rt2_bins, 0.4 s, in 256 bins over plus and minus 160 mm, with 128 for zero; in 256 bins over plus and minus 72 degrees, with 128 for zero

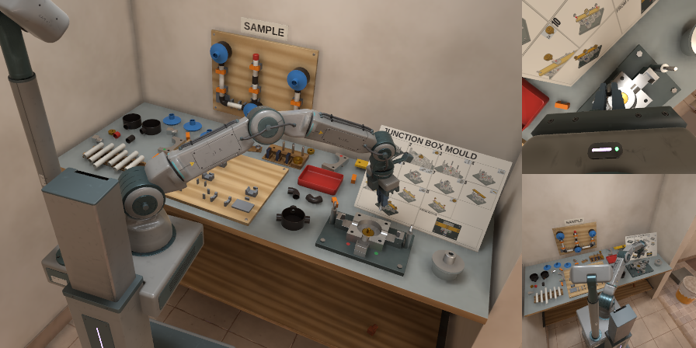R 451 -630 969, 15 -19 -97, -75 -66 1, 9. Base. Camera -752 -588 1868, 78 24 -58, 32 -95 4

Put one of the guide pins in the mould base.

0 116 113 109 129 128 125 255 128 128 128
